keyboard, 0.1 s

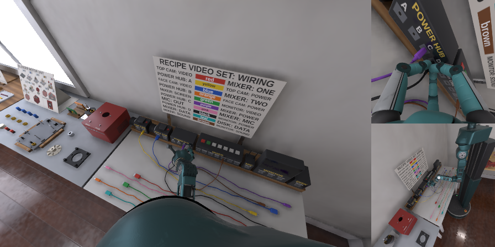R 20 715 413, 32 51 80, 90 -43 -9, 1, tips 0 -13 151, -1 -1 144, -11 6 151. Base. Head -18 50. Camera 794, 0 76 65, 100 0 0

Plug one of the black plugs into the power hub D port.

> a2 r1 s5 z3 thumb 1 -5 5 index 3 2 2 middle -4 7 7
